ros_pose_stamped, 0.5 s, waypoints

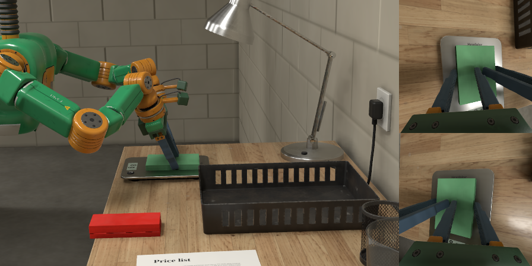R 426 8 45, 32 32 -89, -1 -94 -34, 38. L 426 79 44, 33 -31 -89, 2 -94 34, 39. Camera 457 -1525 504, 2 97 -25, 100 -3 -2
right_pose: {position: {x: 0.4258, y: 0.0078, z: 0.0455}, orientation: {x: -0.971, y: 0.036, z: -0.161, w: 0.171}}
right_gripper: {position: 0.0382}
left_pose: {position: {x: 0.4261, y: 0.0790, z: 0.0443}, orientation: {x: 0.972, y: 0.039, z: 0.163, w: 0.166}}
left_gripper: {position: 0.0388}

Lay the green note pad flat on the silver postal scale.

right_pose: {position: {x: 0.4263, y: 0.0001, z: 0.0443}, orientation: {x: -0.970, y: 0.035, z: -0.160, w: 0.181}}
right_gripper: {position: 0.0520}
left_pose: {position: {x: 0.4263, y: 0.0860, z: 0.0432}, orientation: {x: 0.970, y: 0.038, z: 0.163, w: 0.175}}
left_gripper: {position: 0.0362}
